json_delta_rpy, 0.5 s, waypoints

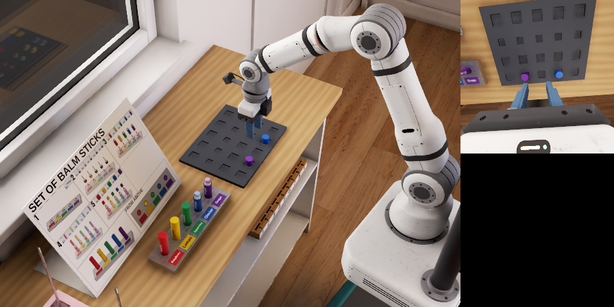R 556 51 911, -1 0 -100, 16 -99 -1, 36. Camera -202 1101 2148, 44 -54 -72, -78 -63 0

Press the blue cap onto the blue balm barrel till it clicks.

{"arm": {"position": {"x": 4.3, "y": -63.4, "z": -51.5}, "rotation": {"roll": -0.5, "pitch": 0.5, "yaw": 0.0}, "grip": 0.32}}
